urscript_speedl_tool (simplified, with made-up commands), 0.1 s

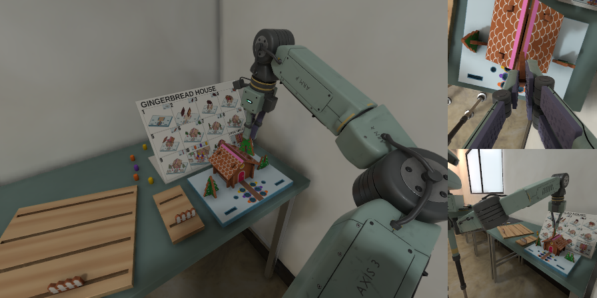R 75 316 537, -14 98 13, 67 0 74, 7. Base. Camera 539, 0 57 82, 100 0 0

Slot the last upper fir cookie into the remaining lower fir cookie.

speedl(in_tool([-0.013, 0.227, 0.028, -0.07, 0.02, 0.42]), a=5)
rq_move(255)
set_base([0.000, 0.000, 0.00])
